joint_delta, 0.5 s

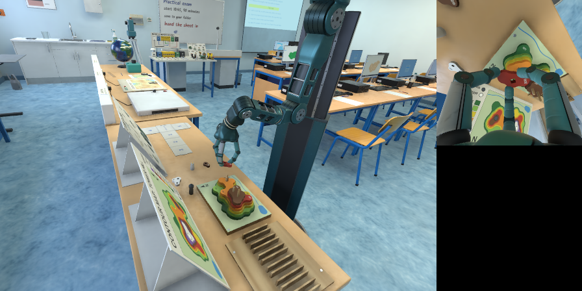R joints 29 1 107 -30 -92 -102, 369 -192 927, 20 8 -98, 31 94 14, 36, tips 0 -28 152, 22 12 152, -23 13 151. Torso joints 823. Base. Camera 1022 148 1407, -76 -43 -49, -53 85 7

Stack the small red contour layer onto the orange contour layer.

R409513457472600299485t500503499i495497498m506497498 B500500500
